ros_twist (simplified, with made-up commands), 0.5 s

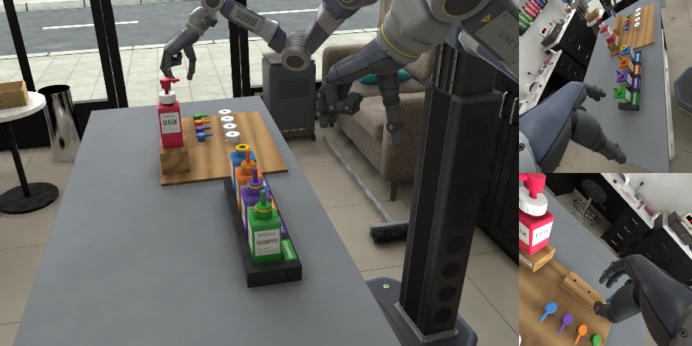R 545 -408 202, 0 0 -100, 100 5 0, 32, tips 15 23 124, 24 70 125, 6 70 125, -10 40 66, -22 39 59. L 381 447 351, 0 0 -100, -48 87 0, 96, tips 15 12 123, 23 -106 124, 6 -106 125, -10 -40 66, -21 -39 60. Base. Camera 683 1043 627, -22 -86 -46, -96 26 -3

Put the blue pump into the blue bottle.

right_twist: {linear: {x: 0.058, y: -0.117, z: -0.016}, angular: {x: 0.01, y: -0.01, z: -0.08}}
right_gripper: {position: 0.032}
right_thumb: {thumb_x: 0.000, thumb_y: 0.000, thumb_z: 0.000}
right_index: {index_x: 0.000, index_y: 0.000, index_z: 0.000}
right_middle: {middle_x: 0.000, middle_y: 0.000, middle_z: 0.000}
right_ring: {ring_x: 0.000, ring_y: 0.000, ring_z: 0.000}
right_little: {little_x: 0.000, little_y: 0.000, little_z: 0.000}
left_twist: {linear: {x: 0.000, y: -0.001, z: 0.000}, angular: {x: 0.00, y: 0.00, z: 0.00}}
left_gripper: {position: 0.096}
left_thumb: {thumb_x: 0.000, thumb_y: 0.000, thumb_z: 0.000}
left_index: {index_x: 0.000, index_y: 0.000, index_z: 0.000}
left_middle: {middle_x: 0.000, middle_y: 0.000, middle_z: 0.000}
left_ring: {ring_x: 0.000, ring_y: 0.000, ring_z: 0.000}
left_little: {little_x: 0.000, little_y: 0.000, little_z: 0.000}
cmd_vel: {linear: {x: 0.000, y: 0.000}, angular: {z: 0.000}}
